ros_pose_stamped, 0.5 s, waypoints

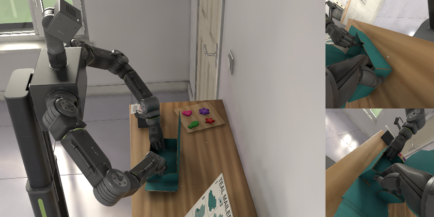R 399 -110 42, 10 -1 -99, 12 99 0, 0, tips 30 53 97, 15 73 108, 4 48 94, -9 33 75, -17 31 56. L 409 109 22, 27 17 -95, 9 97 21, 4, tips 13 -36 103, 17 -52 104, 4 -53 103, -10 -52 101, -23 -74 92. Base. Camera 363 -1424 1397, 4 80 -60, 100 -6 -2
right_pose: {position: {x: 0.3988, y: -0.1102, z: 0.0417}, orientation: {x: 0.058, y: 0.997, z: -0.001, w: 0.051}}
right_gripper: {position: 0.0000}
right_thumb: {thumb_x: 0.0303, thumb_y: 0.0534, thumb_z: 0.0973}
right_index: {index_x: 0.0153, index_y: 0.0729, index_z: 0.1078}
right_middle: {middle_x: 0.0036, middle_y: 0.0483, middle_z: 0.0945}
right_ring: {ring_x: -0.0089, ring_y: 0.0332, ring_z: 0.0751}
right_little: {little_x: -0.0173, little_y: 0.0308, little_z: 0.0557}
left_pose: {position: {x: 0.4093, y: 0.1086, z: 0.0221}, orientation: {x: 0.060, y: 0.985, z: 0.096, w: 0.131}}
left_gripper: {position: 0.0040}
left_thumb: {thumb_x: 0.0129, thumb_y: -0.0358, thumb_z: 0.1034}
left_index: {index_x: 0.0169, index_y: -0.0519, index_z: 0.1042}
left_middle: {middle_x: 0.0035, middle_y: -0.0529, middle_z: 0.1031}
left_ring: {ring_x: -0.0102, ring_y: -0.0519, ring_z: 0.1014}
left_little: {little_x: -0.0228, little_y: -0.0736, little_z: 0.0921}
base: {forward: 0.0000, left: 0.0000, turn_left: 0.000}

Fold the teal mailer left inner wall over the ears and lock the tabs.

right_pose: {position: {x: 0.3980, y: -0.1085, z: 0.0391}, orientation: {x: 0.060, y: 0.997, z: -0.002, w: 0.051}}
right_gripper: {position: 0.0175}
right_thumb: {thumb_x: 0.0502, thumb_y: 0.0784, thumb_z: 0.0678}
right_index: {index_x: 0.0165, index_y: 0.0982, index_z: 0.0979}
right_middle: {middle_x: 0.0028, middle_y: 0.1065, middle_z: 0.0995}
right_ring: {ring_x: -0.0139, ring_y: 0.1069, ring_z: 0.0927}
right_little: {little_x: -0.0333, little_y: 0.0942, little_z: 0.0798}
left_pose: {position: {x: 0.4089, y: 0.1081, z: 0.0208}, orientation: {x: 0.060, y: 0.984, z: 0.097, w: 0.134}}
left_gripper: {position: 0.0000}
left_thumb: {thumb_x: 0.0174, thumb_y: -0.0647, thumb_z: 0.0852}
left_index: {index_x: 0.0169, index_y: -0.0344, index_z: 0.0971}
left_middle: {middle_x: 0.0041, middle_y: -0.0495, middle_z: 0.1016}
left_ring: {ring_x: -0.0100, ring_y: -0.0484, ring_z: 0.1004}
left_little: {little_x: -0.0226, little_y: -0.0738, little_z: 0.0923}
base: {forward: -0.0001, left: 0.0000, turn_left: 0.000}
